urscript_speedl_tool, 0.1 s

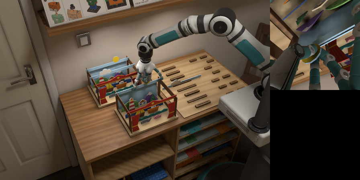R 29 1023 1252, 1 100 7, -46 -6 89, 1, tips 0 -7 146, 89 -29 145, 6 8 147, -6 7 149, -89 -29 145. Base. Camera 1213, -2 66 75, 100 3 0

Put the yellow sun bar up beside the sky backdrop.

speedl(in_tool([0.000, 0.000, 0.000, 0.00, 0.00, 0.00]), a=5)
rq_move(255)
set_thumb([0.000, -0.022, 0.013])
set_index([0.000, 0.000, 0.000])
set_middle([0.015, 0.019, 0.014])
set_ring([-0.026, 0.011, 0.020])
set_little([0.000, 0.000, 0.000])
set_base([0.000, 0.000, 0.00])
